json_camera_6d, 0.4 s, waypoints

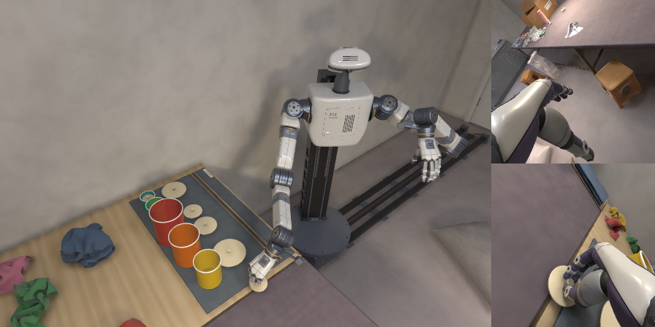R 52 474 1371, -17 72 67, -66 42 -62, 7, tips 15 31 124, 24 52 125, 7 54 125, -10 40 62, -21 39 56. L 716 27 1411, 2 78 62, -4 -62 78, 96, tips 15 12 123, 21 -106 124, 4 -106 125, -13 -107 122, -28 -104 102. Base. Camera 1253, -2 -78 -62
{"right": {"position": [0.052, 0.474, 1.371], "rotation": [0.729, 0.548, -0.411, -0.664, 0.419, -0.619], "gripper": 0.007, "thumb": [0.015, 0.031, 0.124], "index": [0.024, 0.052, 0.125], "middle": [0.007, 0.054, 0.125], "ring": [-0.010, 0.040, 0.062], "little": [-0.021, 0.039, 0.056]}, "left": {"position": [0.716, 0.027, 1.411], "rotation": [-0.999, 0.042, -0.022, -0.043, -0.620, 0.784], "gripper": 0.096, "thumb": [0.015, 0.012, 0.123], "index": [0.021, -0.106, 0.124], "middle": [0.004, -0.106, 0.125], "ring": [-0.013, -0.107, 0.122], "little": [-0.028, -0.104, 0.102]}, "base": [0.000, 0.000, 0.000]}

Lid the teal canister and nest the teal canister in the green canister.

{"right": {"position": [0.052, 0.470, 1.370], "rotation": [0.729, 0.548, -0.411, -0.664, 0.419, -0.619], "gripper": 0.000, "thumb": [0.016, 0.043, 0.120], "index": [0.022, 0.046, 0.122], "middle": [0.006, 0.047, 0.121], "ring": [-0.010, 0.040, 0.058], "little": [-0.021, 0.040, 0.053]}, "left": {"position": [0.716, 0.027, 1.411], "rotation": [-0.999, 0.042, -0.022, -0.043, -0.619, 0.784], "gripper": 0.096, "thumb": [0.015, 0.012, 0.123], "index": [0.021, -0.106, 0.124], "middle": [0.004, -0.106, 0.125], "ring": [-0.013, -0.107, 0.122], "little": [-0.028, -0.104, 0.102]}, "base": [0.000, 0.000, 0.000]}
